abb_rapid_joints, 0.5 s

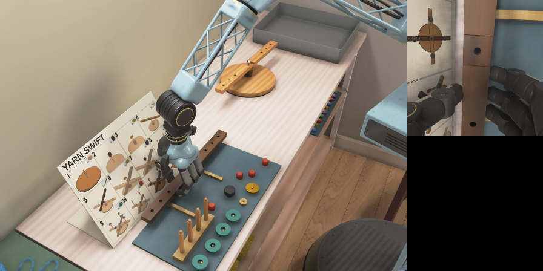R joints -29 61 32 89 -46 42 -113, 535 575 53, 3 1 -100, -96 -27 -3, 28, tips 0 -27 175, 30 25 178, 0 24 178, -30 24 178. Torso joints 580. Base. Camera -171 1125 1006, 55 -52 -65, -69 -73 -1
MoveAbsJ [-29.3,61.4,32.4,89.1,-46.3,42.0,-112.5], vmax, fine, tool0;
g_MoveTo 27.7;
Set_thumb [0.0,-26.6,175.4];
Set_index [30.3,24.5,177.8];
Set_middle [0.0,24.4,178.0];
Set_ring [-30.3,24.2,177.9];
Set_torso [579.6];
Set_base [0.0,0.0,0.0];

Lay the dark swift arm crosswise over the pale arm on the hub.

MoveAbsJ [-21.0,53.8,35.3,94.9,-44.2,44.2,-118.5], vmax, fine, tool0;
g_MoveTo 12.7;
Set_thumb [0.0,-2.9,166.2];
Set_index [30.3,12.6,173.8];
Set_middle [0.0,11.5,174.0];
Set_ring [-30.3,11.3,173.9];
